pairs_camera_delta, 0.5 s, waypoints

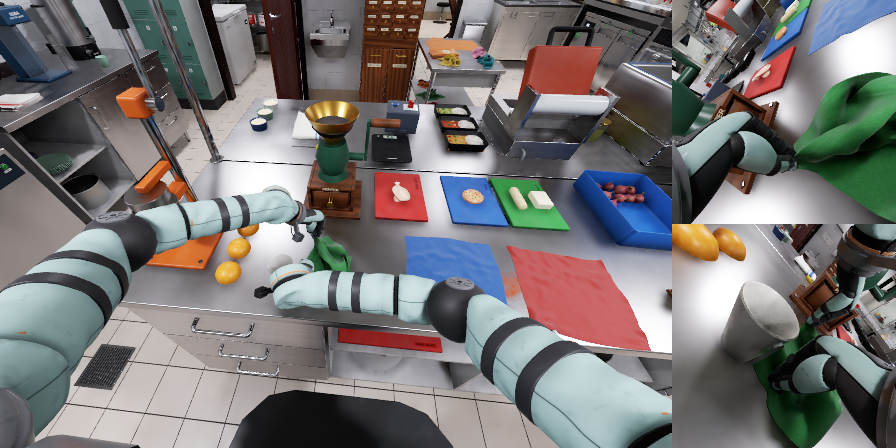R -80 157 691, 0 64 77, 16 -76 63, 0, tips 12 38 105, 20 40 105, 4 37 105. L -59 32 764, 0 67 74, -74 50 -45, 0, tips 11 -34 105, 16 -44 106, 4 -36 104. Base. Head 6 46. Camera 1489, 0 -67 -74

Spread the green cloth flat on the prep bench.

R: position x=+10 y=+5 z=-2 rotation rx=-0.1 ry=-0.5 rz=-0.6 thumb thumb_x=+1 thumb_y=+11 thumb_z=-4 index index_x=-3 index_y=-8 index_z=-4 middle middle_x=+0 middle_y=-2 middle_z=-1 | L: position x=+9 y=+1 z=+0 rotation rx=+0.1 ry=-0.1 rz=+0.0 thumb thumb_x=+4 thumb_y=-20 thumb_z=-8 index index_x=+1 index_y=+14 index_z=-6 middle middle_x=+0 middle_y=+4 middle_z=-2 | base forward=+0 left=+0 turn_left=+0.0 | head pan=+1.0 tilt=-0.3
